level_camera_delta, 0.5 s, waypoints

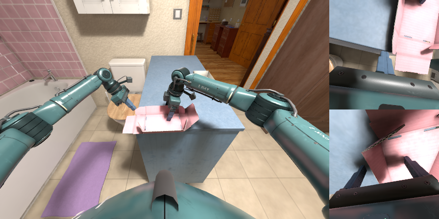R 19 411 446, -23 97 4, 5 5 -100, 100. L -170 406 466, 50 86 -3, 3 -6 -100, 0. Base. Head 0 42. Camera 1289, 0 67 74, 100 0 0

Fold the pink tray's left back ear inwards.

R500515500503500500501 L526499461499501502500 B500500500
